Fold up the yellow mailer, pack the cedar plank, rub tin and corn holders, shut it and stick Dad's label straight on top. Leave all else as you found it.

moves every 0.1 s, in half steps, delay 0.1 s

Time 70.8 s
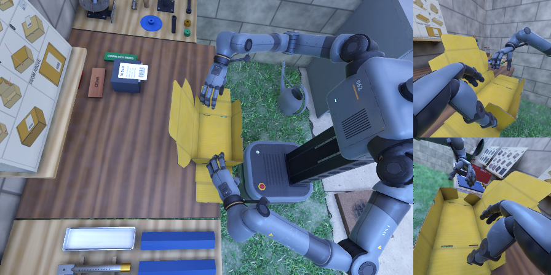C566 R538694380512592464444476421074t517501624i528592625m506592624r483592621e626675449 L547689306530573561567529432080t516502624i528405625m506405625r483405621e630665232

R495496541482530490500t500501500i500500499m500498500 L495498530481524521500
R495496541483530488500t500503500i500497500m500495500r500496500 L496498528481524521500
R495498541482530487500t500501499i500496500m500495500 L495498530482524522500
R495498541482530487500i500495500m500496500 L495500532482524522500
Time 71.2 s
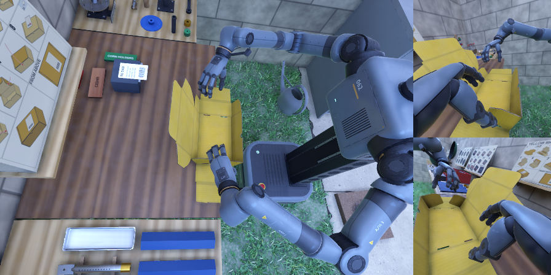C566 R537693389509585449425472440066t517506624i527589625m506589624r484587621e634677452 L545689312528585544549527417080t516502624i528405625m506405625r483405621e622663236

R496498542483530488500t500508500i500494500m500497500 L495500532481524521500
R497496541483530488500t501521498i499487499m500493499 L496498531481524521500
R496496539483530488500t499500500i500501500m500499500 L496500528481524521500
R495498538483528488500t500494500i500504500 L496500531482524519500
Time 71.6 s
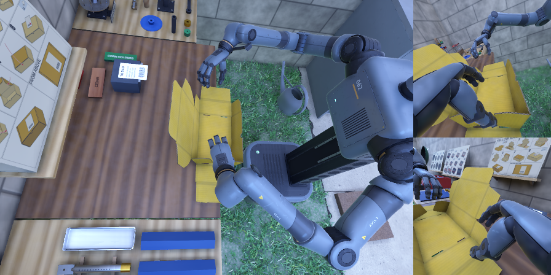C566 R536692397503577436411474463045t517519623i526579624m506583624r484586621e642679454 L544689318520594527528521406080t516502624i528405625m506405625r483405621e615661240

R492500538482528487500 L496500531482524519500
R485504534482530487500 L496504531481524521500
R471512522483530488500 L496510531482524522500
R454522510483530488500 L498520532484524521500
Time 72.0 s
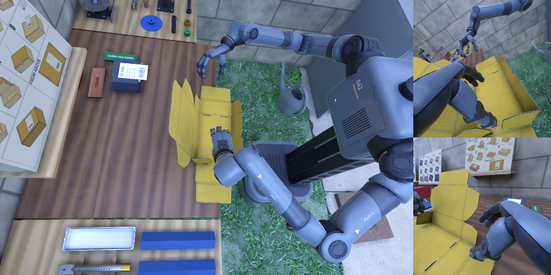C566 R533692405495568427403480488060t517509624i527585625m506585624r484586621e646681453 L543690324509599511507510401080t516502624i528405625m506405625r483405621e608659246

R441530501483530488500 L499544528488516514500
R431536497483530488500 L499568525493508507500
R427536492483530488500 L499578520
R427536492483530488500 L501574516
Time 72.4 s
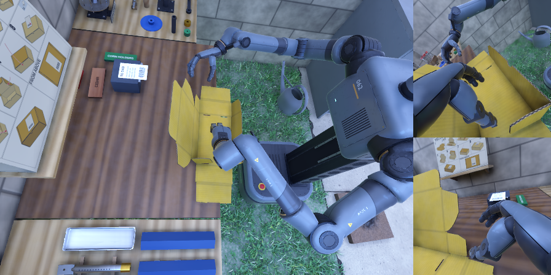C566 R519699405484559421401489512060t517508624i527585625m506585624r484586621e639685446 L542701330501600502495502400080t516502624i528405625m506405625r483405621e607663251

R428536494483532488500 L501560510
R432534492485530490500 L500542506
R459522492490518493500 L501530501
L503526500
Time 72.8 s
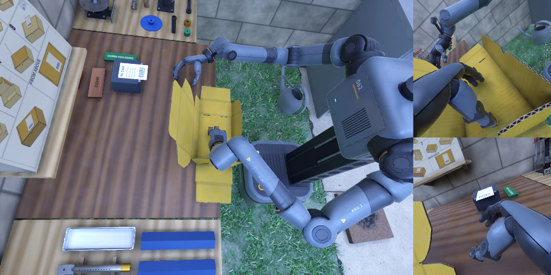C566 R504706403471551419406500533060t517508624i527585625m506585624r484586621e630688437 L542713332501600502496502400080t516502624i528405625m506405625r483405621e608666253

R500500500 L503520497
hold
L499518496t502497500
hold
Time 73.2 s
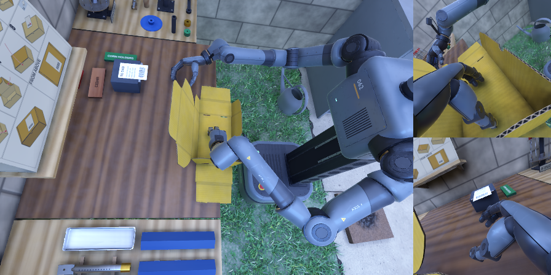C566 R503706404470551419406501535060t517508624i527585625m506585624r484586621e630688437 L542714332500600501496501400082t516504623i528405625m506405625r483405621e607666253

hold
Lt501496501
R496502484499498501500
R493502457494492503500 Lt501495501
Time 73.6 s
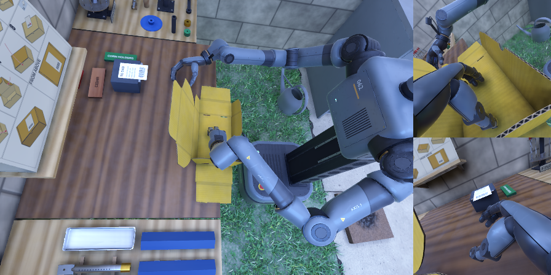C566 R503706403470551419406500535060t517508624i527585625m506585624r484586621e630688437 L542714332500600501496501400082t517504623i528405625m506405624r483405621e607666253

R493502440491486503500
R498504436490484501500 L502516496504500499500
R513502447491486503500 Lt501494501
R534502466494490503500
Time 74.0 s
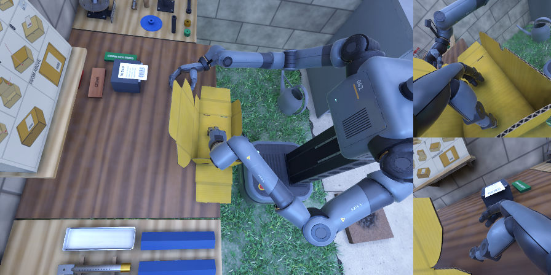C566 R503706390478545413403500525060t517508624i527585625m506585624r484586621e628689434 L542714332499600500496500400081t517503623i528405625m506405624r483405621e607666253

R549502479496494501500
R553502486497496500500 Lt501494501
R552508479497492500500
R545506472496488501500t498498500
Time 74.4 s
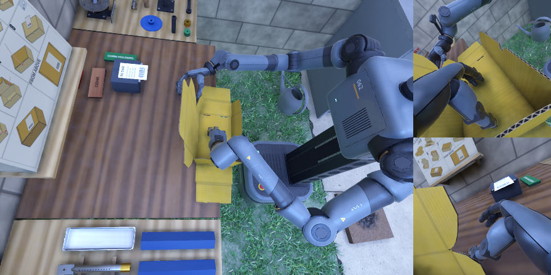C566 R514706386482542411402500520059t518510624i527585625m506585624r484586621e637692435 L542714332499600500496500400081t517503623i528405625m506405624r483405621e607666253

R535504464493484501500 Lt501493501
R523504454489480500500
R510504444486482500500
R500502442486490500500t500497500 Lt501492501
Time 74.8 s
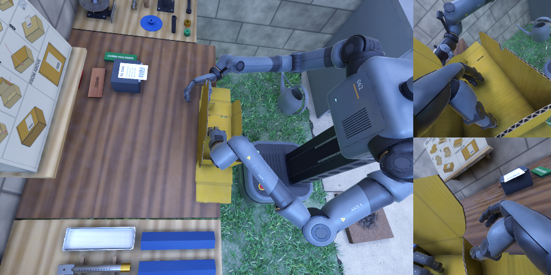C566 R521706378491537407400500509059t516510624i527585625m506585624r484586621e638692435 L542714332499600500496500400081t517503623i528405625m506405624r483405621e607666253

R499502455489496500500t501497500
R496502479
hold
R499502501500500500500t501500500
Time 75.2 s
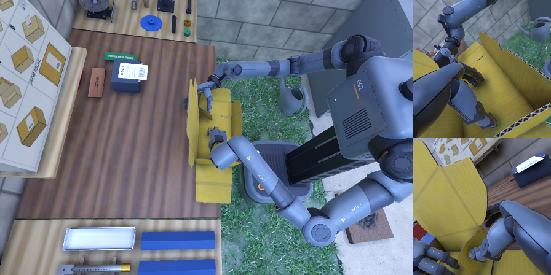C566 R522706369496529405400500504062t516507624i527585625m506585624r484586621e636694431 L542714332499600500496500400081t517502623i528405625m506405624r483405621e607666253

hold
R497502500 Lt501492501
Rt500502500i500497500m500497500r500497500 Lt501492502
R497502494t500508500i499492500m500492500r501491500
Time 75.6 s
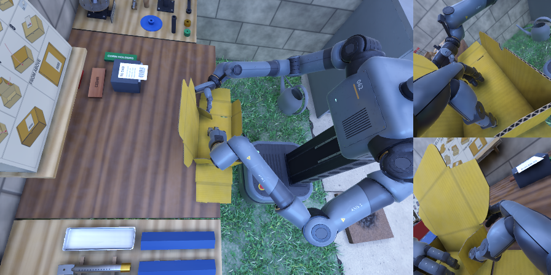C566 R522706369496529404400500504062t517507624i527585625m506585624r484586621e636694431 L542714332499600500496500400080t517502623i528405625m506405624r483405621e607666253

R499504490499500501500t500512500i499488500m500488500r501488500
R500504489497500500500t500512500i499488500m500488500r501488500 Lt502492501
R500504489t500497500i499488500m500488500r501488500
R500502486497500500500i500501500m500488500r501489500
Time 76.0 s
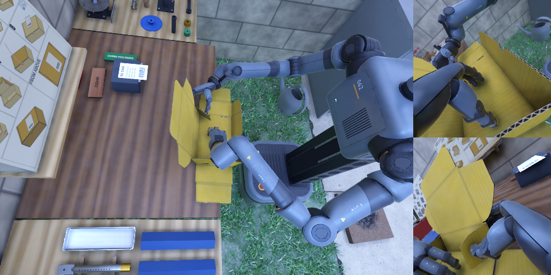C566 R522706368496528404400500504039t517517624i526573625m506572625r485573621e636694430 L542713332499600500496500400080t517502624i528405625m506405625r483405621e607666253

R500502486t500505499i500498499m500500499r500496500
R502502487t502524496i500494498m500500499
R500502489497500500500t501517498i499493499m500504499
R500502489t501511499i499491499m500498500r500498500
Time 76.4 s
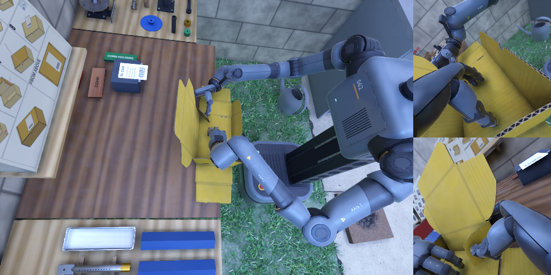C566 R523706365496527404400500504028t517524623i526570624m506568624r486567621e637695429 L542713332499600500495500400080t517502624i528405625m506405625r483405621e607666253

R500502489t499504500i499489498m500496500r500495500
R500502486499500499500t500504500i499490498m500495500 Lt501492500
R500502486497500500500t500507499i499491498m500495499r500495500
R502502487t501509498i499493499m500495499r500496500
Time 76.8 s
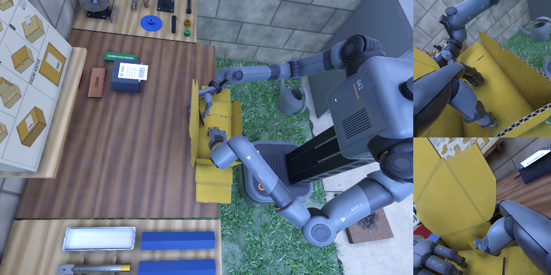C566 R523706363496525403400500504016t517530622i525561623m506565624r486563621e637695428 L542714332499600500495500400080t517502624i528405625m506405624r483405621e607666253

R500502489497500500500t501509498i500494499m500495499r500496500 Lt501491501
Rt500508498i500494499m500495500r500496500
Rt501509498i499492498m500496500r500496500
Rt501510497i499490497m500496499
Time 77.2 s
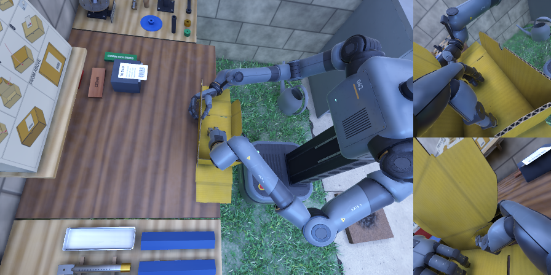C566 R524706361496524403400500504006t517536621i524558623m506558623r486558621e637696427 L542714332499600500496500400080t517502623i528405625m506405624r483405621e607666253

Rt501512496i499488496m500495499r500497500 Lm500499500
Rt501514495i499490496m500495498r500497500
Rt501511497i499493498m500496499 Lt501490501
Rt501507498i500495499m500498499r500497499
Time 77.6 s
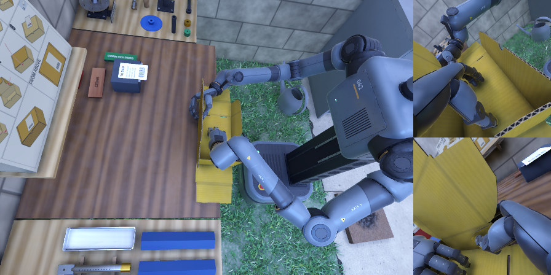C566 R524706361496524403400500504004t516536622i524557623m506556623r487555621e637696427 L542714332499600500496500400080t517502623i528405625m506405624r483405621e607666253

Rt501503500i500497500m500499500
Rt500501500i500498500r500498499
R493502507503500500500t500501500i500499500m500499500r500499500 Lt501490502
R484500521506500500500t500500499i500500499m500500499r500501500
R481500535507500499500t500500499i500501499m500501499r500502500 Lt501490502
R483502543509502497500t500499499i500502499m500503500r500503500
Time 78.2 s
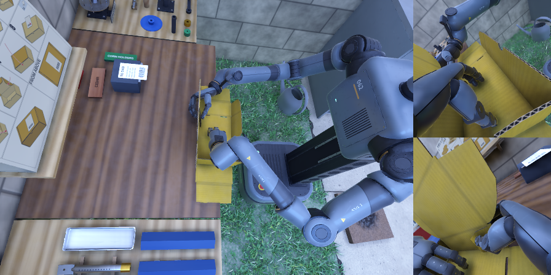C566 R522706364496526404400500504007t516534622i524558624m506556623r487555621e635695429 L542713332499600500496500400079t517501624i528405625m506404624r483405621e607666253

R492502546510502499500t500498500i500502500m500504501r500504500
R504500551511504500500t500494500i501506500m500508501r499508500 L501518499m500501500
R534500551508502500500t500487501i501514500m500514501r498517500
R565502546t500482501i502521500m500515501r498520500
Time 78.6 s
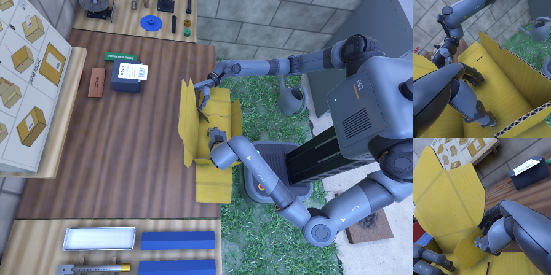C566 R522706375494533406400500506016t516530622i525563624m506562624r486561621e639693435 L542713332499600500496500400079t517501624i528405625m506405624r483405621e607666253

R587504537496500498500m500516501 Lt501492500
R598504528492498500500t500491501i501509501r499510500
R601504526487496501500
R601504528487496501500
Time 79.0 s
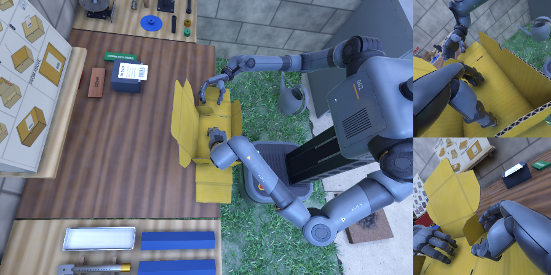C566 R542706383494530405400500506051t516513623i527582625m506580625r484580621e661694440 L542714332499600500496500400080t517501623i528405625m506405624r483405621e607666253

R596504538492498500500i500499500m500501500
R592502548494498500500 Lm500499500
R589502554
R588504552
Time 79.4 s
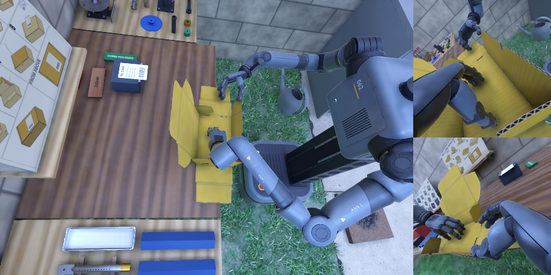C566 R561706390495525403400500506051t516513624i527581625m506581625r484581621e677691440 L542714332499600500496500400080t517501623i528405625m506405624r483405621e607666253

R594504530
R593502506
R558500497
R517502498
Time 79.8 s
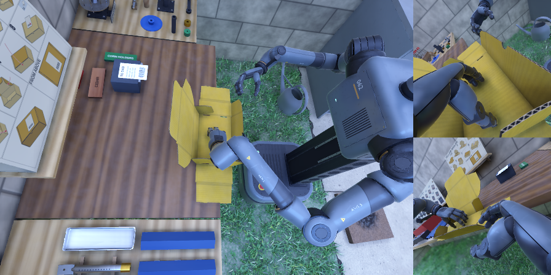C566 R584706397495525403400500505052t516513624i527581625m506581625r484582621e699684436 L542714332499600500496500400080t517501623i528405625m506405624r483405621e607666253

hold
hold
R504500475500498500500 Lt501492501m500501500
R510500449 Lt501492502
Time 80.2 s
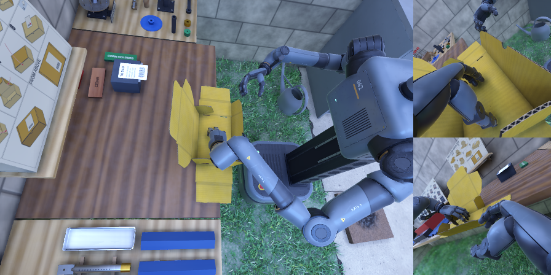C566 R585706396496524403400500505052t516513624i527581625m506581625r484582621e699684435 L542714332499600500496500400080t517501623i528405625m506404624r483405621e607666253

R500502439
R485502443
R464500462
R451500480
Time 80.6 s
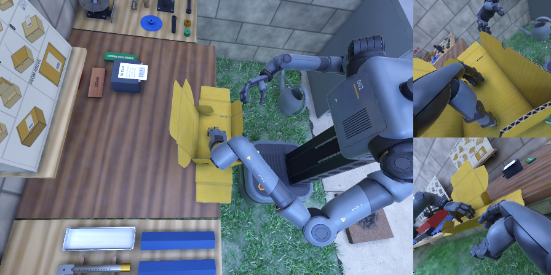C566 R584706384496524403400500504052t516513624i527581625m506581625r484582621e697686435 L542713332499600500496500400079t517501624i528405625m506405624r483405621e607666253

R444502490
R441500493500500500500
R444500487m500501500
R448502477 Lt501492500
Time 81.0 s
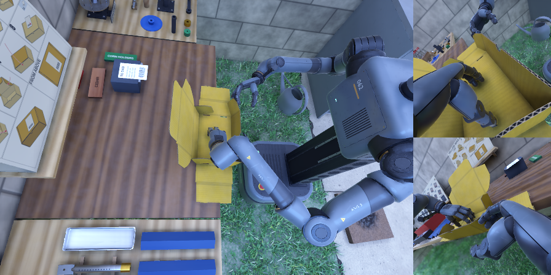C566 R572706381497524403400500503051t516513624i527581625m506581625r484582621e685691437 L542714332499600500496500400080t517501624i528405625m506405624r483405621e607666253

R459500465
R470500454
R482500446i500502500
R490502446i500503500
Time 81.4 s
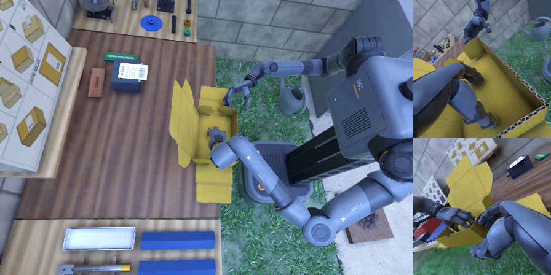C566 R564706373496524403400500504051t516513624i527579625m506582625r484582621e678694435 L542714332499600500496500400080t517502623i528405625m506405624r483405621e607666253

R495502466
hold
R499502499499500499500i500499500
Ri500499500
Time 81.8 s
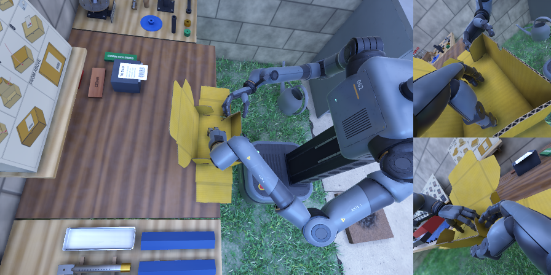C566 R564706367496524403400500504053t516513624i527582625m506582625r484582621e677695434 L542714332499600500496500400079t517501623i528405625m506405624r483405621e607666253

Rm500499500 Lm500499500
Rt500503500i500497500m500499500r500497500
R496502496t500508500i499492500m500499500r501492500
R495502489t500512500i499488500m500500499r501488500
R492500486t500511500i499488500m500501500r501488500 Lt501492501
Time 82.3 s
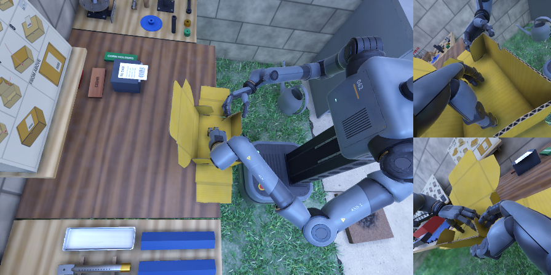C566 R563706367496524403400500504046t516517624i526577625m506581625r485577621e676695433 L542714332499600500496500400080t517501623i528405625m506405624r483405621e607666253

R492502486t500511500i500504500m500501500r500501500
R493502487t501504499i500498499m500498500r500498499 Lt501492502m500500501
R493500487t501503499r500500499
R492500486t501504498i499492499m500495500r500498499
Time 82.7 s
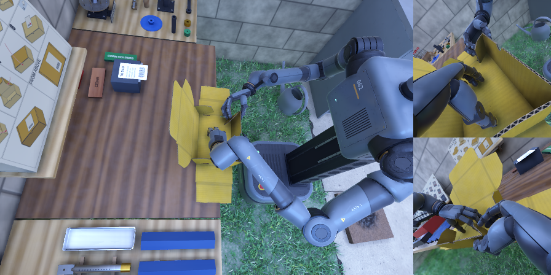C566 R562706364496524403400500504034t516526624i526572624m506581624r485573621e675696432 L542714332499600500496500400080t517501624i528405625m506405625r483405621e607666253

R493502484t501505499i499494500m500496500r500499500
R492502486t501506499
R490502487t501507499i500496500m500497500 Lm500499500
R492502486t501508498i500495499m500496499r500499500
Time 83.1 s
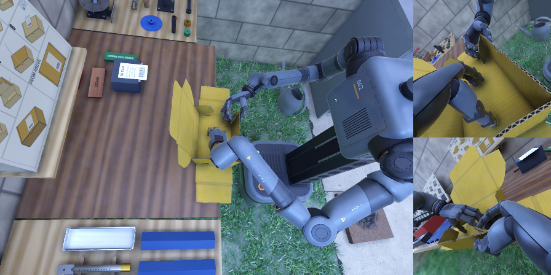C566 R561706361497524403400500504026t517529623i525565624m506577624r485571621e673697431 L542713332499600500496500400079t517501624i528405625m506405625r483405621e607666253

R492502486t501509498i500495499
Rt500508498i500495499m500496500r500498500
Rt500508498i500496499m500497500 Lt501493500
Rt500508498i500495499m500497500r500498500 Lm500499499
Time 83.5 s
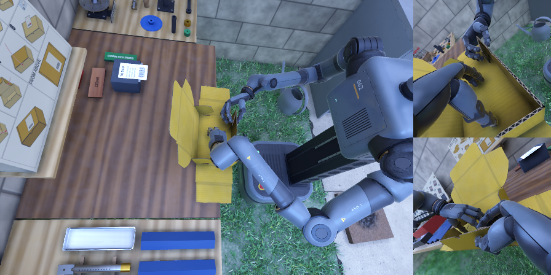C566 R561706359497524403400500504015t517535621i525561623m506572624r485570621e672698430 L542713332499600500496500400079t517501624i528405625m506405625r483405621e607666253

Rt501508498i500494499m500497500r500498500
Rt501509497i500494498m500497499
Rt501510497i499493498m500497499r500498500 Lt501493501
Rt501511496i499492497m500497499r500498500
Rt501512496i499491497r500498500
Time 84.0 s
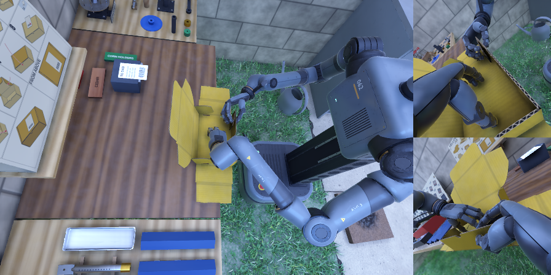C566 R561706359496524403400500504009t517538621i525559623m506567623r486567621e672698430 L542714332499600500496500400080t517502623i528405625m506404624r483405621e607666253

R499502501t501509497i499493498
R507502510t500503499i500498499m500501500r500501500
R514502520t500499500i500501500m500502500r500502500
R517502530t500498500i500501500m500503500r500503500
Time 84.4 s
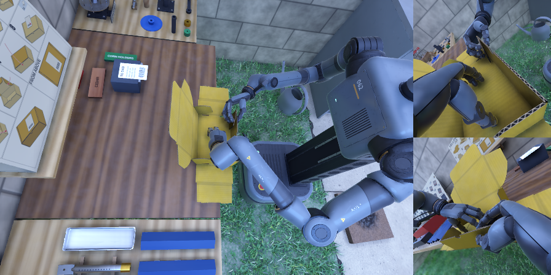C566 R562706361496524403400500504010t516537621i525560624m506567623r486567621e675697431 L542714332499600500496500400080t517501623i528405625m506404624r483405621e607666253

R519502535t500497500i500502500m500503500r500503500
R514500539t500497500i500503500m500504500r500503500
R510502546t500492501i501508501m500506501r500505500
R515504557t500484502i501515501m500512502r499508500
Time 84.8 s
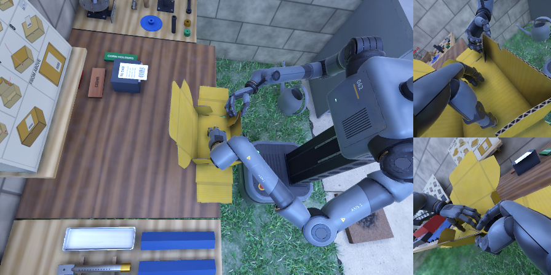C566 R566706370496524403400500504018t516533622i525564624m506572623r485572621e679693436 L542714332499600500496500400080t517501623i528405625m506404624r483405621e607666253

R524504566501500501500t500478502i502519501m500517502r499514500
R532498563508504509500t500476501i502521500m500520501r498517500
R538496552514508515500t501477500i502520500m500520500r498517500
R531496539518510522500t501481500i501516500m500519499r499515499
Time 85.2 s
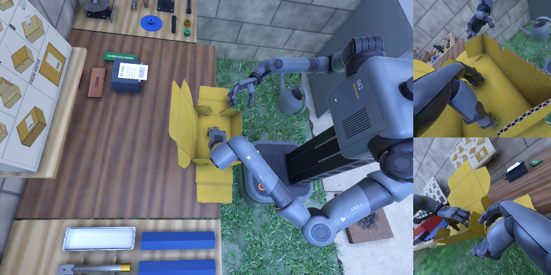C566 R573706383491529405400494507067t516507624i527588625m506594625r484590621e690688438 L542714332499600500496500400080t517501623i528405625m506404624r483405621e607666253

R520496527520512525500t501483499i501515500m500513500r498517500
R514496520520514525500t500486499i501510500
R511496520520514525500i501507499m500503500 Lt502494501
R511496517522512526500i500504499
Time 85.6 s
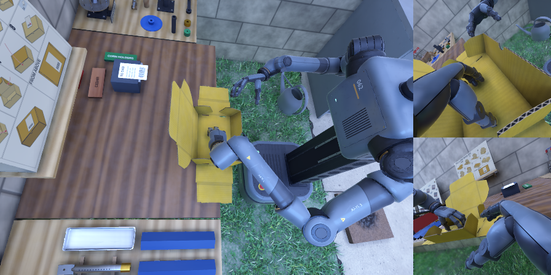C566 R577705389475540412405473514096t517489622i529603625m506607625r482607621e700686433 L542714332499600500496500400080t517501623i528405625m506404624r483405621e607666253

R511496517522512526500 Lt502493501
R508498517520514525500
R508500514520514525500
R507504513519514526500
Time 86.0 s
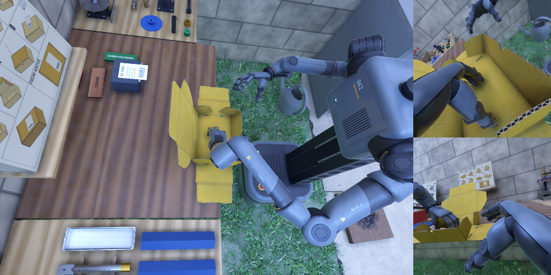C566 R579704393458548423414452517096t517487622i529604624m506607625r482607621e707685425 L542714332499600500496500400080t517501623i528405625m506404624r483405621e607666253

R505508511522512526500
R501516507522512526500
R497522503520514525500e506510448 Lt502492501
R493532498520514525500e500510462
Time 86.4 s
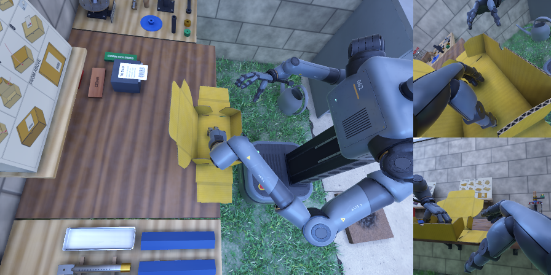C566 R579706395443549434426435516096t517487622i529604624m506607625r482607621e710686415 L542714332499600500495500400080t517501623i528405625m506404624r483405621e607666253

R489538494522512526500e491512464 Lt502492502m500501501
R487540493522512526500e486516459
R487542493523514525500e481518457
R486544491523514525500e479520460 Lt502492501
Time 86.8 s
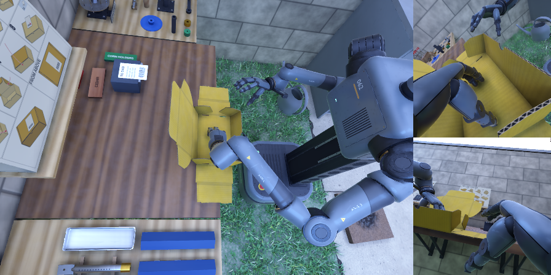C566 R577714395427545448442419511096t517487622i529604624m506607625r482607621e708689405 L542713332499600500496500400079t517501624i528405625m506405625r483405621e607666253

R486544491522512526500e474520467 Lt501497501
R486542491520512525500e470518474 Lt500496501i500503501m500501500
R486542491522514523500e469518479 Lt500493501i500505501m500503500
R486544491523514525500e465520486 Lt500490501i500506501m500503500
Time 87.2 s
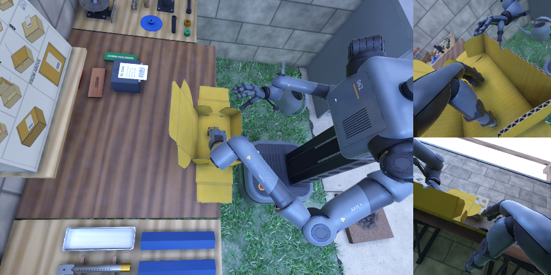C566 R574724393413535465462407500096t517487622i529604624m506607625r482607621e701694396 L542713332499600500496500400078t517502624i528408625m506406625r483405621e607666253

R486542491520512525500e465520495 Lt501486501i500506501m500504500
R490526495514508515500e476512501 Lt501487501i500504500
Lt501489501i500502500m500501500
Lt501492501i500500499m500499500
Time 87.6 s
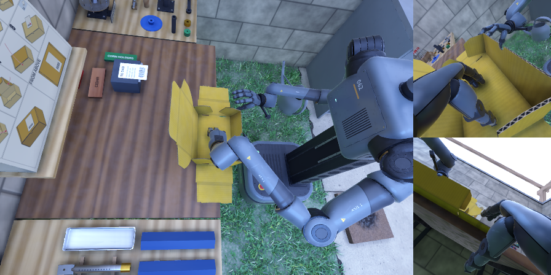C566 R572729392407527474474404492096t517487622i529604624m506607625r482607621e696696395 L542713332499600500496500400072t516500625i527413626m506409625r483405621e607666253

Lt500494500i500497500m500498500
Lt501496500i500496500m500498500
Lt501502499i501493500m500496500
hold
Lm500496500
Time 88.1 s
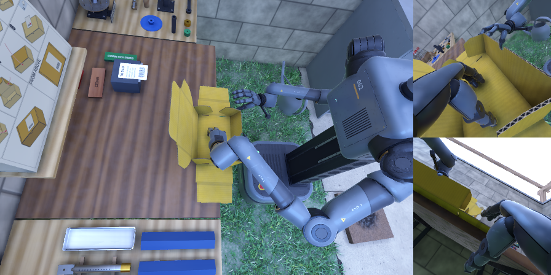C566 R572729392408528474473404492096t517487622i529604624m506607625r482607621e696696396 L542713332499600500496500400078t516502624i528407625m506407625r483405621e607666253

Lm500496500
hold
hold
Lt501498500
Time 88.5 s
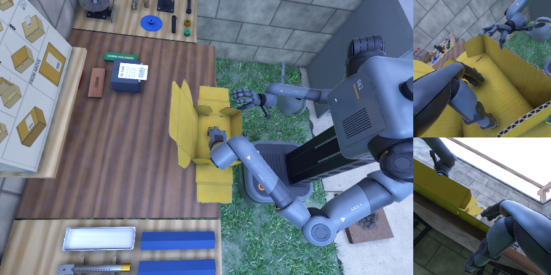C566 R572729392408528474473404492096t517487622i529604624m506607625r482607621e696696396 L542714332499600501495501400082t516503623i528405625m506404625r483405621e607666253

hold
hold
Lt501497501m500501500
hold
Lt501497501
Lt501496501m500501500
Lm500501500
Lt502496501
Lm500501500
Lt502496501
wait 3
Lt502495500
hold
hold
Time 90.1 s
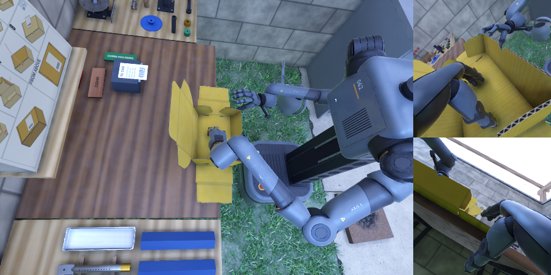C566 R572729392408528474473404492096t517487622i529604624m506607625r482607621e696696396 L542714332499600500495500400081t517502623i528405625m506404624r483405621e607666253

R484538498500498500500e475514523 L503518497503500497500t502495501
R473570498500496500500e447526531 L503520497
R461552496e444522517 L501522499500500497500
R454516492e457516504
